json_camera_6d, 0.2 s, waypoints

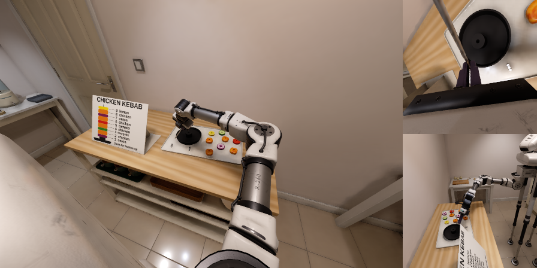R -115 -41 817, -15 34 93, 78 62 -10, 5. Base. Camera 608, 0 -78 -63
{"arm": {"position": [-0.115, -0.041, 0.817], "rotation": [0.605, -0.710, 0.362, 0.781, 0.616, -0.098], "gripper": 0.005}, "base": [0.000, 0.000, 0.000]}

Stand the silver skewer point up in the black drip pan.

{"arm": {"position": [-0.110, -0.051, 0.819], "rotation": [0.483, -0.821, 0.303, 0.865, 0.502, -0.021], "gripper": 0.000}, "base": [0.000, 0.000, 0.000]}
